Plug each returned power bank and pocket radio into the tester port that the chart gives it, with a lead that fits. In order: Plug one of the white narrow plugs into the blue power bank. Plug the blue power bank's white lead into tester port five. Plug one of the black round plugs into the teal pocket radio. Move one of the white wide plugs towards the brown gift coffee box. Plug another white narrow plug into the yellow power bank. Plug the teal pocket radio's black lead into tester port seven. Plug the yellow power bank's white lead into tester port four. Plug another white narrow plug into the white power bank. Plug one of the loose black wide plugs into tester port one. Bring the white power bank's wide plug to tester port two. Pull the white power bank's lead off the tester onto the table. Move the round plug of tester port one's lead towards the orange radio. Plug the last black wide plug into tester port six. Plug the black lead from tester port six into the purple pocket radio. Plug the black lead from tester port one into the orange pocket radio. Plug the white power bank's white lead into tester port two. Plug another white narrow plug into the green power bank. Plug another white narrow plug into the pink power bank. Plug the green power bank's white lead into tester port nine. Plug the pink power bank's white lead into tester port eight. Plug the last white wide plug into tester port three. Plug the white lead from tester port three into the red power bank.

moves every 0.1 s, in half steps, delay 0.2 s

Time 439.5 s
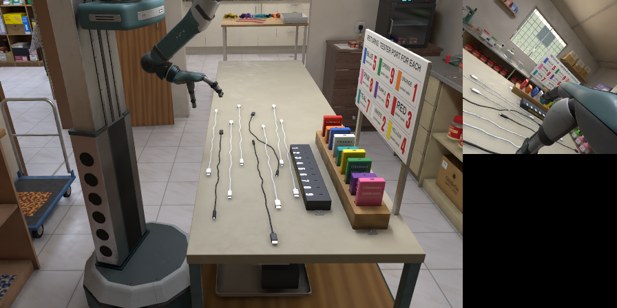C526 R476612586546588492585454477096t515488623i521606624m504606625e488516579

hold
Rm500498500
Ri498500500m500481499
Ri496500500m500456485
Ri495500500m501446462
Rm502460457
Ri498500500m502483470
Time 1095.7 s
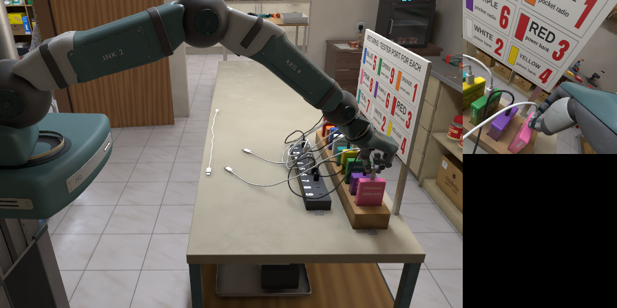C526 R590619464506597524600494500001t517535625i516558626m507544565e488521427

Ri501492498
Rm500500501
hold
R501502498500500500500
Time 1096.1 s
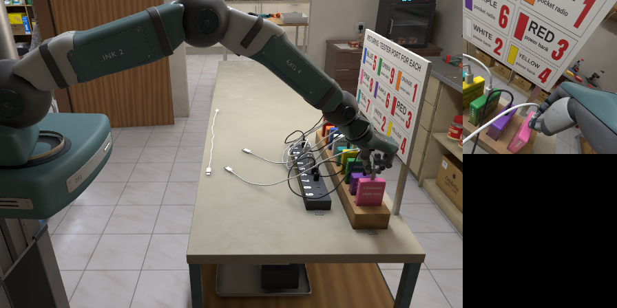C526 R590619464506597524600494500001t517535625i516558626m507544565e488521427

R501502496
hold
hold
hold
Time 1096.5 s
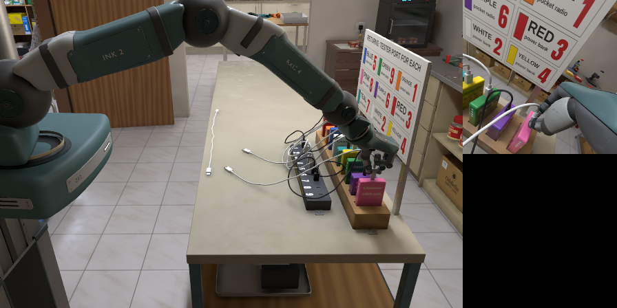C526 R590619463506597524600494500001t517535625i516558626m507544566e488521427

R500502498t500514495i502486495m500500501
Rt502522491i504478490
Rt502528488i505473487m500500499
R500504500t502525490i504476489m500501498
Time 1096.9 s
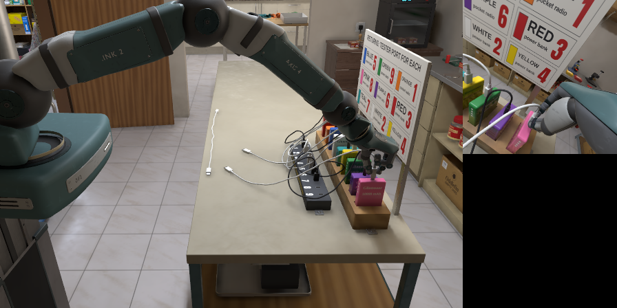C526 R590619463506597524600494500000t517536625i516558626m507544566e488521427

R500506502t501517494i500483493m500500497
R500508502t502515495i502485495m500501498
R500510500t501518494i503483494
R500510500t501520493i503480492
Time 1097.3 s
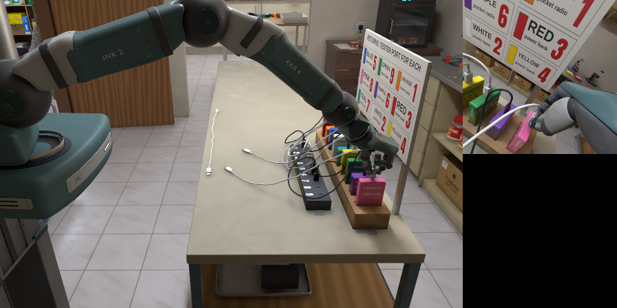C526 R590619464506597524600494500000t517536625i516558626m507545564e488521427

Rt501522491i504477490
Rt502525490i505474489
Rt502527488i506472487
hold
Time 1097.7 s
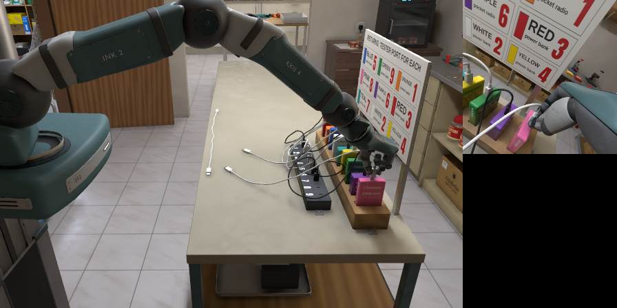C526 R590619464506597524600494500000t517537625i516558626m507545563e488522427

R500510498t502531486i506469484
R498512499500500500500t503534483i508465480
R496514499501500498500t503535482i508464479
R498516500
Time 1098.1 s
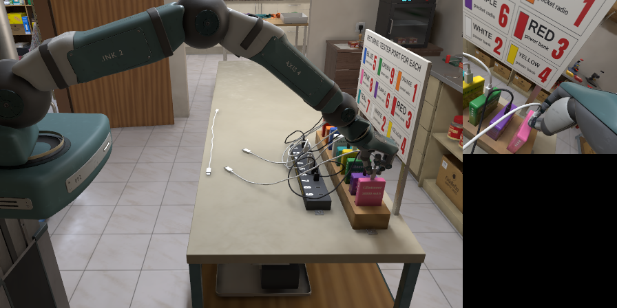C526 R590619464506597524600494500000t517537625i516558626m507545563e488522427

R498518500500500500500
R498518500
R498520500
hold
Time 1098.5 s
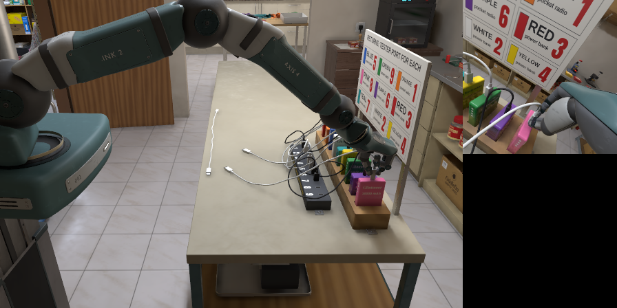C526 R590620464508597525600492500000t517537624i516557626m507545563e488522427

hold
hold
hold
hold
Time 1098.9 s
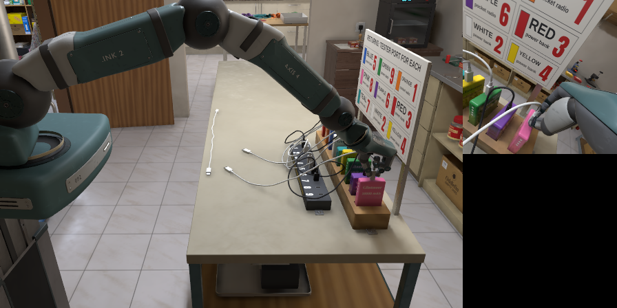C526 R590621464508597525600492500000t517537624i516558626m507545563e488522427

R498508500t501519493i504480492
R498504500t500501500i500499500
Rt500498500i499502500
R498504500t499496499i497503499
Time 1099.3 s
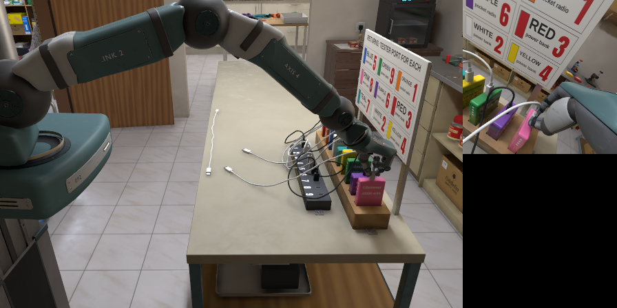C526 R590621464508597525600492500000t519537625i519559627m507545563e488522427

Rt499490500i498508499m500500502
R500496500t498489500i498509499m500498506
R500484494t498493500m500499504
R499470488t499498500i500501500m500498505
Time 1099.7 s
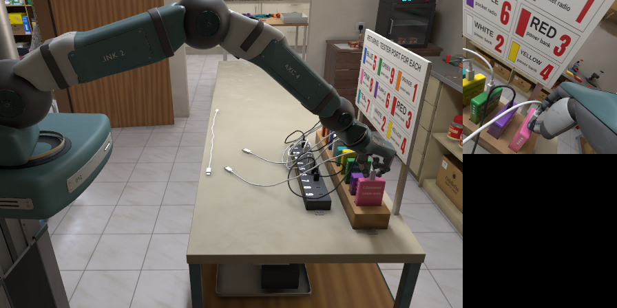C526 R590621464507597524600492500012t517528625i515567626m507545566e488522427

R493458481500502500500m500498504
R485450473500504500500t499501500
R470440462m499500502
R452434456496500499500i500499500m499501502
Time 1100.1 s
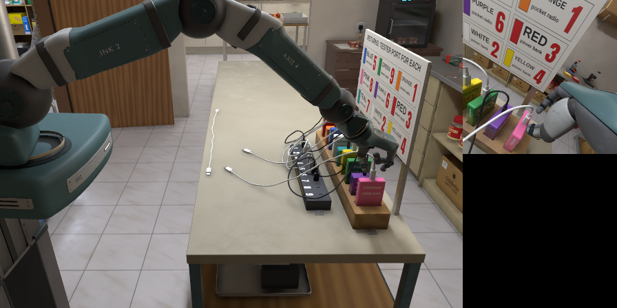C526 R588613460508597524600492498014t516526625i515568626m507542571e486514425

R429448456489492499500
R412470460483484498500m500501502
R399488467477478500500
R392502473475472498500
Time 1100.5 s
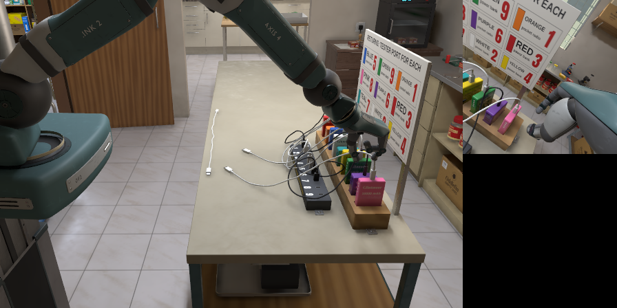C526 R574602450509598518599490504014t515526624i515568626m506543573e476496420

R391508476475470498500
R391512476475470498500
R391514476475470498500
R389518476475472498500
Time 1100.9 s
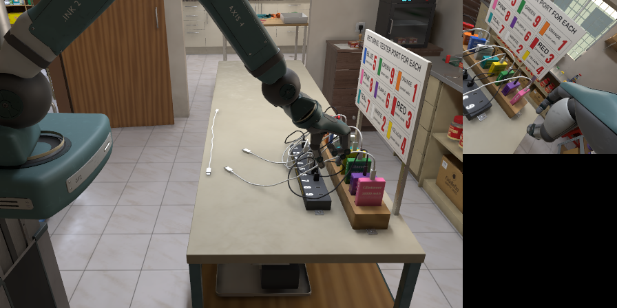C526 R551603444510599502596490526014t515526624i515568626m506543574e466484418

R390522474477472500500
R392524473477472500500
R395526477479474499500
R402526477481474499500
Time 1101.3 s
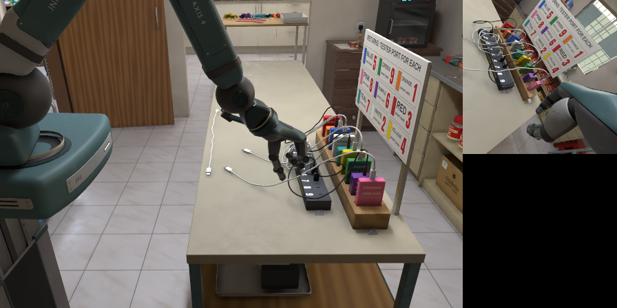C526 R528607438514598487588494547014t515526624i515568626m506543574e458478417

R419520481483478498500
R438516484487484499500
R467508492494492500500
hold
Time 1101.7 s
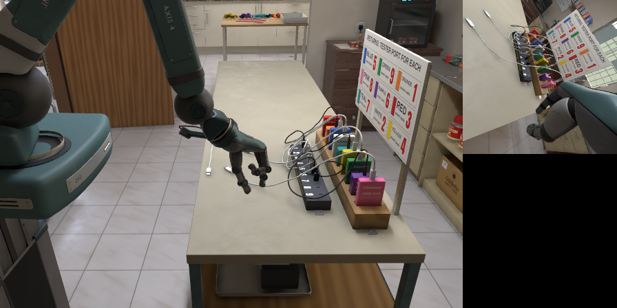C526 R510611433519596477580499560014t515526624i515568626m506543574e455476417

hold
hold
R500500500 B500500499
B499500494
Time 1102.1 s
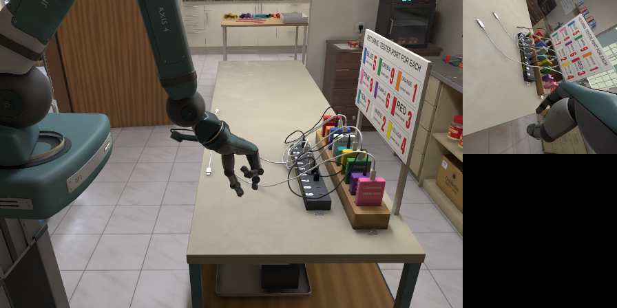C526 R509612433519595477579499561014t515526624i515568626m506543574e455476417

B497500486
B495500479
R500500498 B494500472
B493500465
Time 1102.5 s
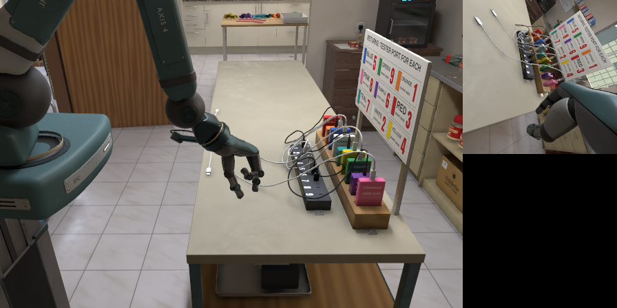C526 R508612429518596476581499558014t515526624i515568626m506543574e454476415

B491500458
B490500452
B489501447
R500500498 B488501442
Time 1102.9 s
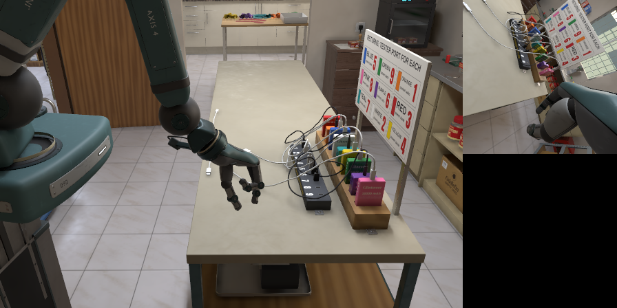C526 R507612415515595474588499548014t515526624i515568626m506543574e451476409

B486501436
B485501432
B485501428
B484501425
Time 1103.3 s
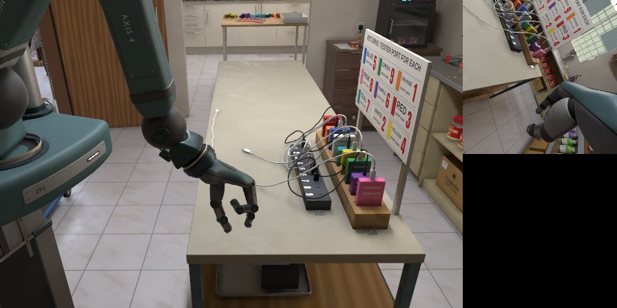C526 R501612395510595472595499531014t515526624i515568626m506543574e445476399

B483501421
B483501419
B482501417
R500500498 B482502415
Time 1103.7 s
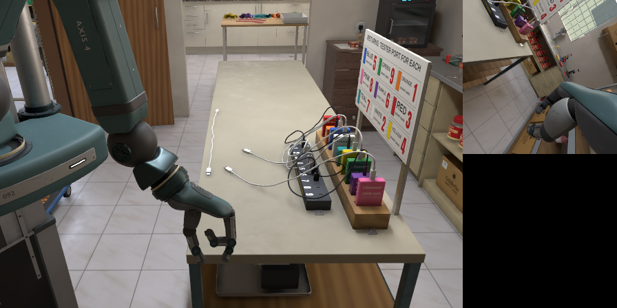C526 R489612372503595470600499508014t515526624i515568626m506543574e435476389

B482502414
B482502416
B482502417
B482502417
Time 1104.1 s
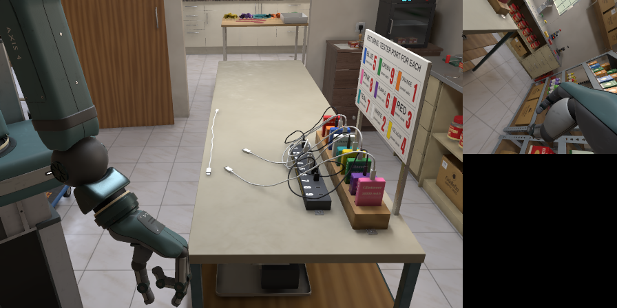C526 R469612351495595471598499482014t515526624i515568626m506543574e422476381

B483502420
B484502422
B484501426
B485501429
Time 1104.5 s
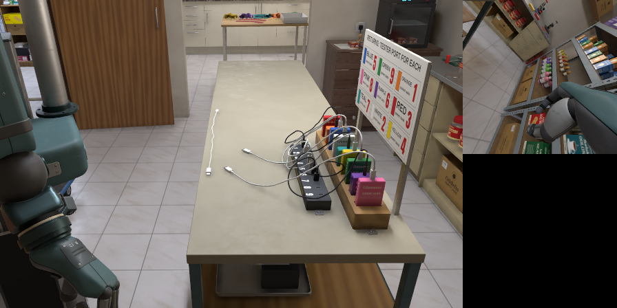C526 R446612336488595473591499459014t515526624i515568626m506543574e408476376

B486501432
B487501436
B487501442
B489501448
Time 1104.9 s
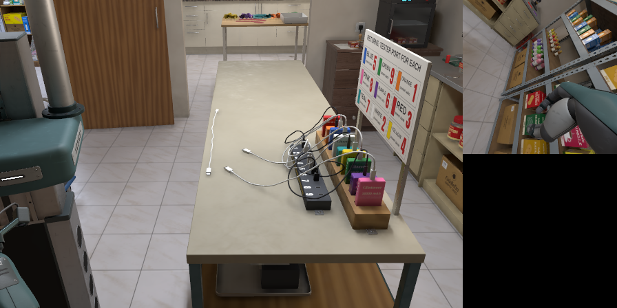C526 R425612328483595476581499441014t515526624i515568626m506543574e395476375

B490501454
R502500500 B492501460
B493501466
B494501472
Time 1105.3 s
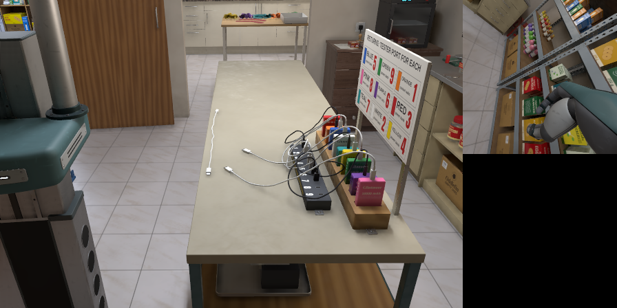C526 R409612325480595478571499430014t515526624i515568626m506543574e387476376

B496501480
B498501487
R502500500 B499501494
B496501498
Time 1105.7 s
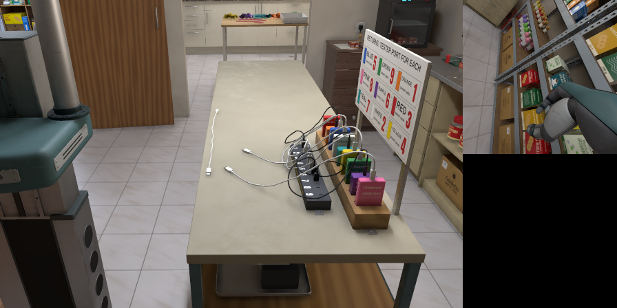C526 R402612325478595480567499426014t515526624i515568626m506543574e383476377

B489501500
B480501501
B472500504
B463500506
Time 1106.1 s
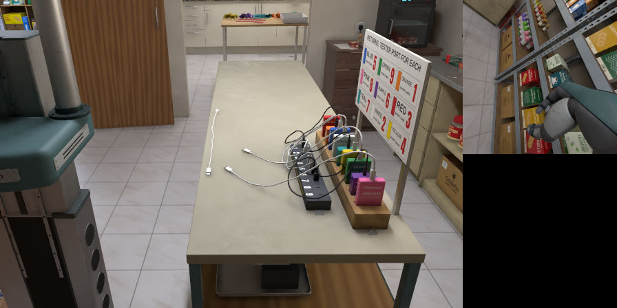C526 R401612328478596480566500425014t515526624i515568626m506543574e382476382

B456500505
B449500504
B443500505
B438499505
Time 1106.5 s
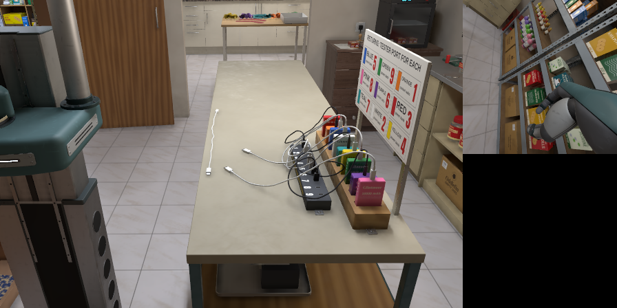C526 R402612347478596480566499425014t515526624i515568626m506543574e383476400

B434499505
B431499503
B430499501
B430499501
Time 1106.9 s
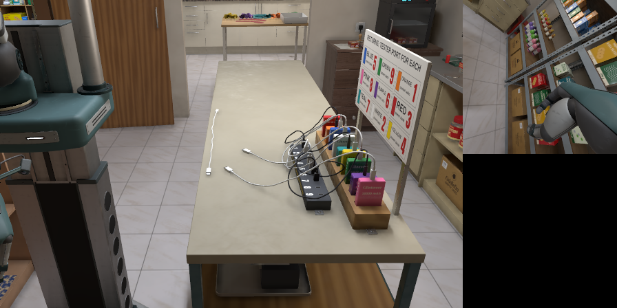C526 R402612376478596480567499425014t515526624i515568626m506543574e383476428

B431499501
B433499500
B436499499
B440499499
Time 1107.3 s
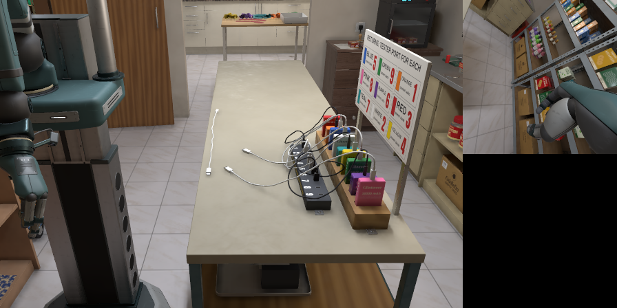C526 R403612406478595480567499426014t515526624i515568626m506543574e383476458

B446500499
B453500498
B459500499
B467500500
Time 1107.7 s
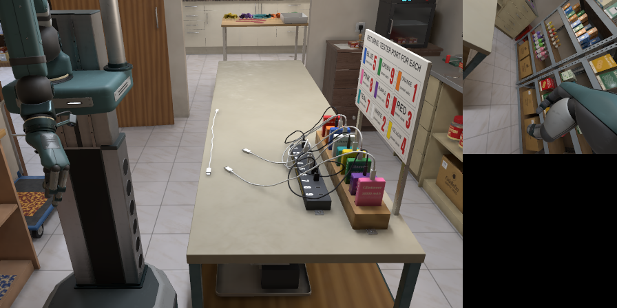C526 R403611430478595480567499426014t515526624i515568626m506543574e383476482

B476500500
B484500500
hold
B499500503
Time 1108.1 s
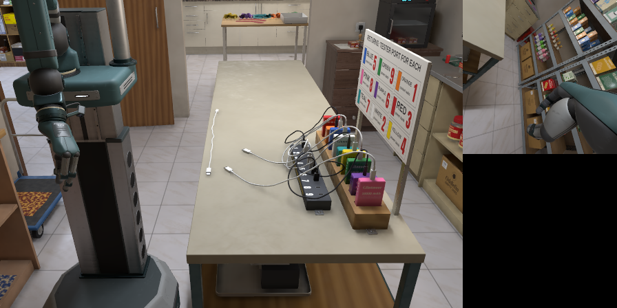C526 R403612441478595480567499426014t515526624i515568626m506543574e383476493

B502500509
B504500516
B505500523
B506500530
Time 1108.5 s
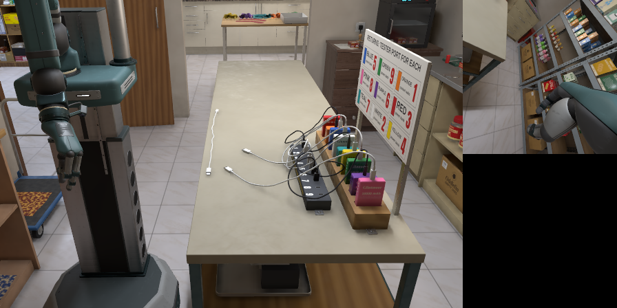C526 R405612441479596479569499427014t515526624i515568626m506543574e385476493

B507500536
B508500542
B509500549
B511500555
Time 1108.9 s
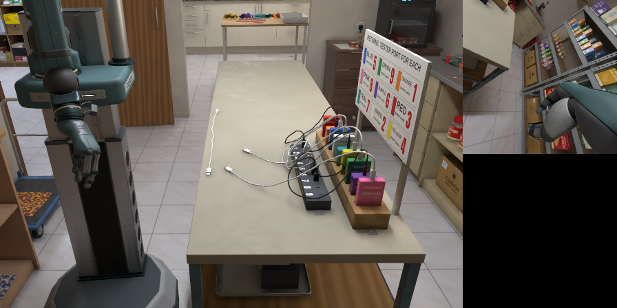C526 R417612443481596477576499435014t515526624i515568626m506543574e391476493

R502500501 B512500560
B513500565
B513500569
R500500500500500502500 B514501574
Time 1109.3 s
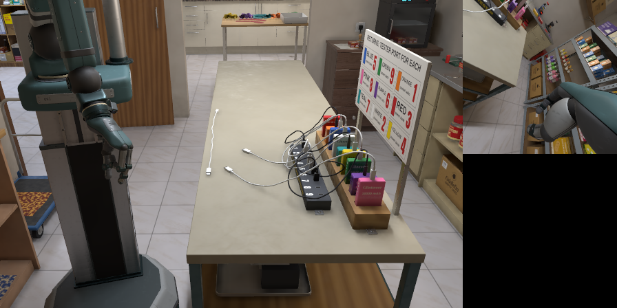C526 R436612449486596474586499449014t515526624i515568626m506543574e402476493

B515501577
R500500500500500500500 B515501579
B516501582
B516501584
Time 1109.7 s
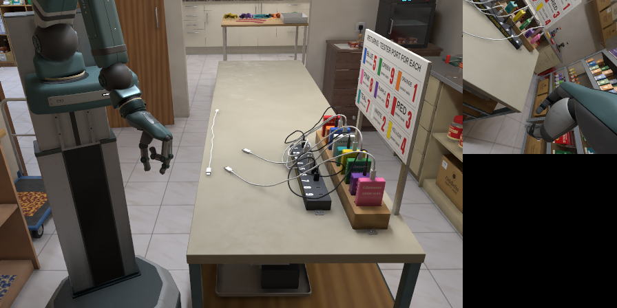C526 R458612461491596472596500470014t515526624i515568626m506543574e415476496

R500500502 B516501585
B516501586
B517501587
B517501586
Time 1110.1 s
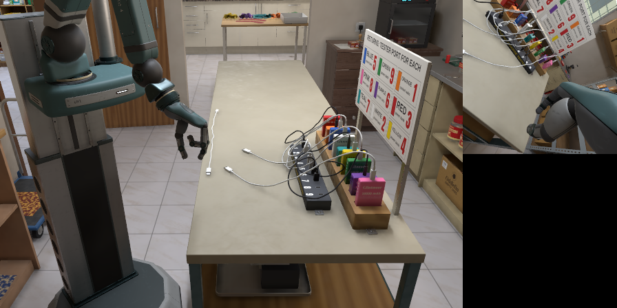C526 R479612480499596471600500495014t515526624i515568626m506543574e428476503

B516501585
B516501583
B516501580
B515501577
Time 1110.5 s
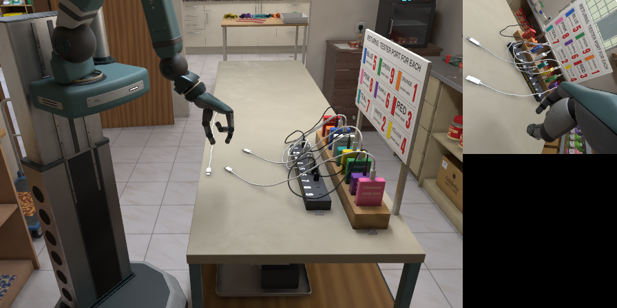C526 R494612503506596471598500520014t515526624i515568626m506543574e439476513

B514501574
B513501570
B513501565
B512501560
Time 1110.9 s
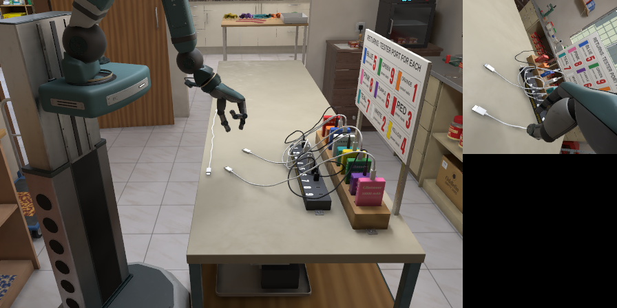C526 R503612526512596473591500542014t515526624i515568626m506543574e447476524

B511501555
B509501549
R500498500 B508500543
B507500536
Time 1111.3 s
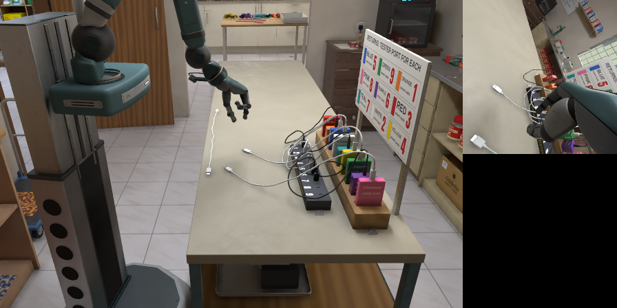C526 R506612545517596476583500556014t515526624i515568626m506543574e451476533

R500500498 B506500530
B505500523
B503500516
R501500498 B502500509
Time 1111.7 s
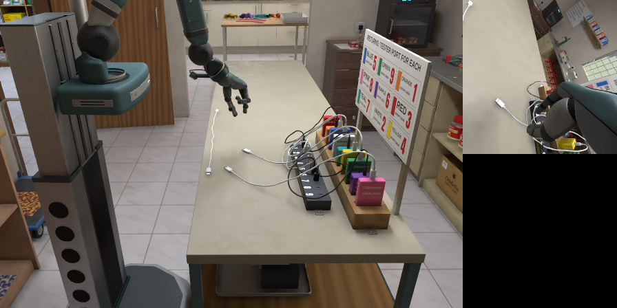C526 R506612555519596477577500564014t515526624i515568626m506543574e452476538

hold
hold
hold
hold
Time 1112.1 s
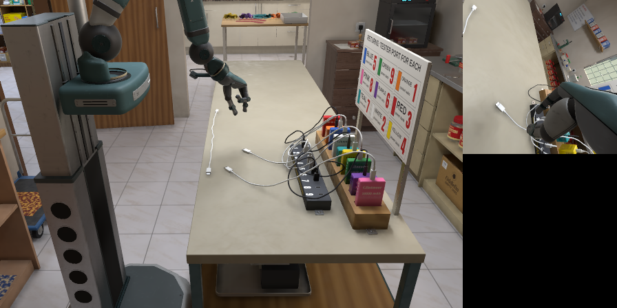C526 R506612557519596478576500565014t515526624i515568626m506543574e453476539

R505528511500498500500
R512558522500494500500
R516578531498492500500
R515586535500490498500
R513586534500492498500
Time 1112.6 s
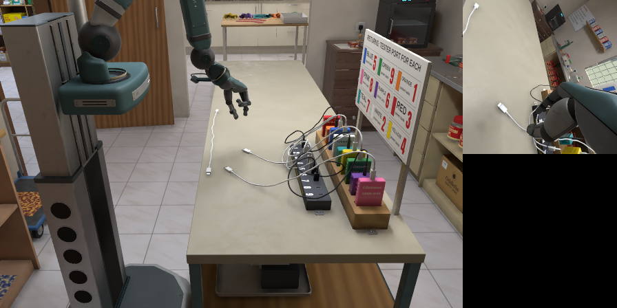C526 R508620560520595478574500567014t515526624i515568626m506543574e463484544

R512578532500492498500
R511564528500494498500
R507548521500496498500
R503526512
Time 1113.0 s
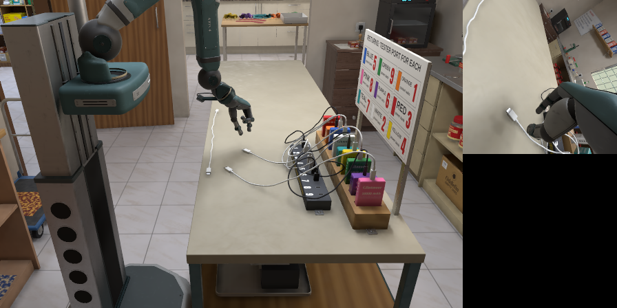C526 R511637567522595478570500571014t515526624i515568626m506543574e474500552

R500508506
R499500502500500500500
hold
R500502500
